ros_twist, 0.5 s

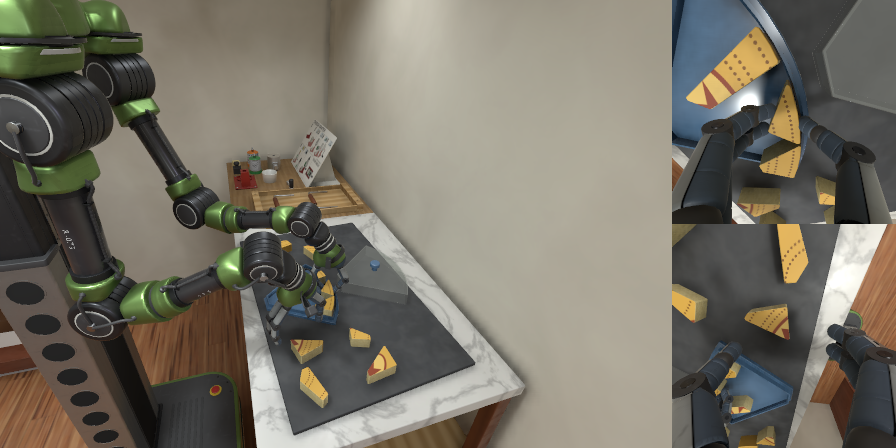R 428 -280 993, 0 1 -100, -96 -27 0, 94, tips 0 -57 146, 12 55 147, -12 55 147. L 553 -107 934, -2 1 -100, 93 -38 -3, 26, tips 0 23 145, 12 -16 146, -12 -22 146. Base. Camera 323 -819 1585, 28 82 -50, 95 -31 4

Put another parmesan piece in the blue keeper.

right_twist: {linear: {x: 0.001, y: 0.001, z: 0.001}, angular: {x: 0.00, y: 0.00, z: 0.00}}
right_gripper: {position: 0.095}
right_thumb: {thumb_x: 0.000, thumb_y: 0.000, thumb_z: 0.000}
right_index: {index_x: 0.000, index_y: 0.000, index_z: 0.000}
right_middle: {middle_x: 0.000, middle_y: 0.000, middle_z: 0.000}
left_twist: {linear: {x: 0.000, y: 0.000, z: 0.000}, angular: {x: 0.00, y: 0.00, z: 0.00}}
left_gripper: {position: 0.031}
left_thumb: {thumb_x: 0.000, thumb_y: 0.031, thumb_z: 0.007}
left_index: {index_x: 0.000, index_y: -0.024, index_z: 0.007}
left_middle: {middle_x: 0.000, middle_y: -0.030, middle_z: 0.008}
cmd_vel: {linear: {x: 0.000, y: 0.000}, angular: {z: 0.000}}
